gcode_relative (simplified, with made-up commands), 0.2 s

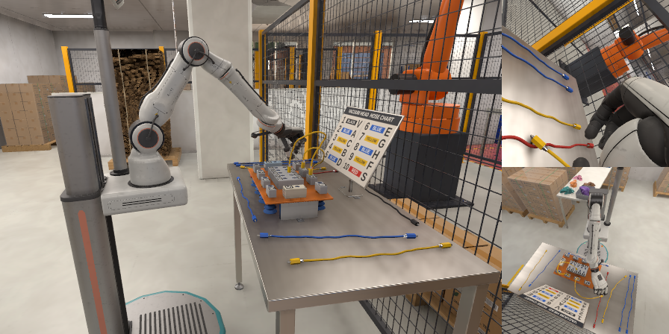R 756 145 998, 43 -8 -90, 66 70 26, 16, tips 24 40 155, 24 93 157, 9 62 105, -14 57 94, -30 55 85. Base. Camera 87 -1170 1368, 30 91 -28, 95 -32 -1

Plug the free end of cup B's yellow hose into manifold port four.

G91 G1 X12.0 Y8.3 Z-15.8 A4.0 B4.8 C-1.6 S16.8
